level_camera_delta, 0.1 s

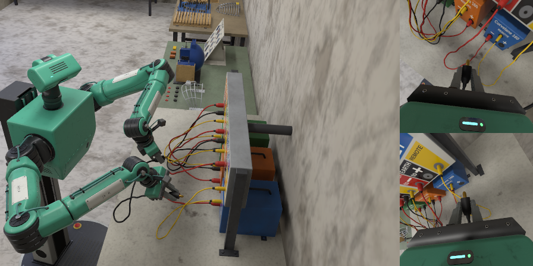R -29 1003 1022, 61 76 23, -18 42 -89, 21. L -97 994 1216, 40 88 26, 45 5 -89, 21. Base. Camera 1287, 4 58 82, 100 -7 0

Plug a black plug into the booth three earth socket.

R500500500500500500479 L500500501500500500479 B500500500
